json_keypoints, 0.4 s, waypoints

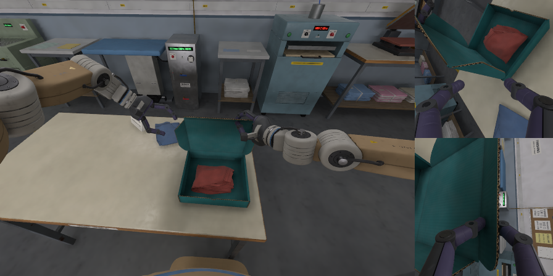R 542 -81 315, 79 50 -34, 40 0 92, 0, tips 0 -5 144, 0 9 145. L 556 188 274, 5 -70 -71, -51 60 -62, 62, tips 0 40 146, 0 -39 147. Base. Camera 98 5 676, 70 4 -71, 6 -100 0
{"right": {"points": [447.0, -141.6, 356.4, 538.2, -81.3, 305.9, 546.2, -81.3, 324.3], "thumb": [0.0, -4.8, 144.2], "index": [0.0, 8.9, 144.7]}, "left": {"points": [549.6, 271.6, 360.0, 535.2, 212.1, 249.0, 576.6, 163.3, 299.9], "thumb": [0.0, 39.8, 145.8], "index": [0.0, -38.6, 146.9]}, "base": [0.0, 0.0, 0.000]}

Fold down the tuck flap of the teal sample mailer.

{"right": {"points": [446.4, -141.9, 331.4, 545.4, -82.0, 297.9, 549.9, -82.0, 317.3], "thumb": [0.0, 14.2, 133.5], "index": [0.0, -25.1, 121.3]}, "left": {"points": [549.7, 271.8, 359.8, 535.2, 212.3, 248.8, 576.7, 163.4, 299.8], "thumb": [0.0, 40.2, 145.8], "index": [0.0, -38.4, 146.4]}, "base": [0.0, -0.2, 0.000]}
